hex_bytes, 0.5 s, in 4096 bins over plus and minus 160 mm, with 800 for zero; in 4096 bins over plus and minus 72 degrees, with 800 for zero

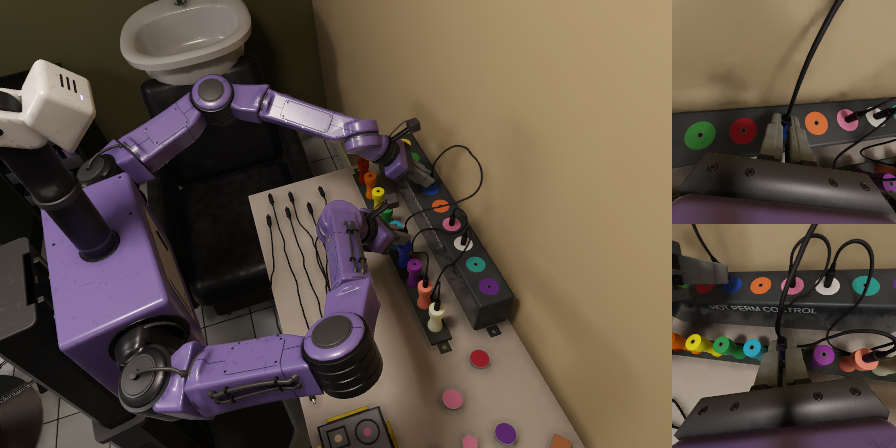R 57 880 682, 60 71 37, 52 0 -85, 11. L 131 861 836, 71 71 2, 3 0 -100, 11. Base. Camera 1006, -8 77 64, 99 10 0

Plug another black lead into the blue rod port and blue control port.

74F7FF8A88037F1803FD97797F288E7E57E97E6FD1800800800
